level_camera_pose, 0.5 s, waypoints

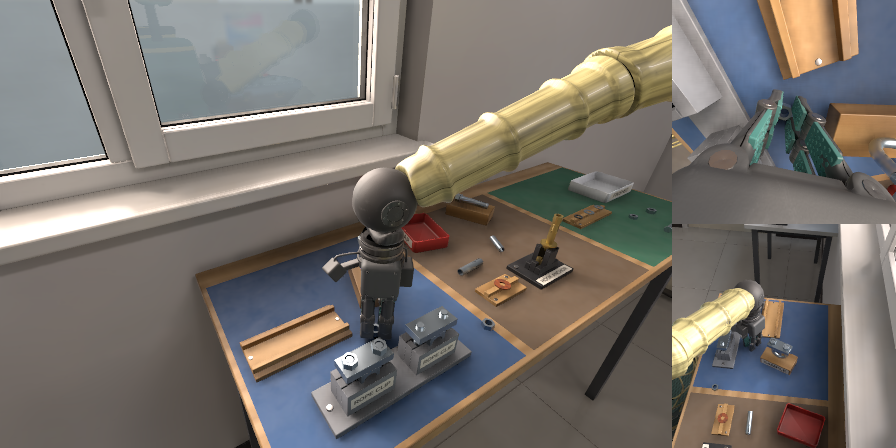R 64 443 418, 0 100 -1, 8 1 100, 15. Camera 465, 0 51 86, 100 1 0
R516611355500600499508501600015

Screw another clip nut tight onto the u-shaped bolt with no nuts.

R516602354500600499467501594009
